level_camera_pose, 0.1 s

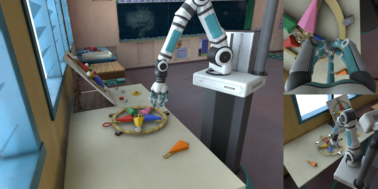R 82 500 1075, -9 100 0, 55 5 -83, 24, tips 0 -22 146, 17 -6 146, 10 15 146, -12 17 146, -22 -7 146. Base. Camera 610, -2 37 93, 100 5 0
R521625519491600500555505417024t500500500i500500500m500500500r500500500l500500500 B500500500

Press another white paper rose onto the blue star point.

R527629509498600500557501418009t500511495i484507490m490485490r510485490l517506491
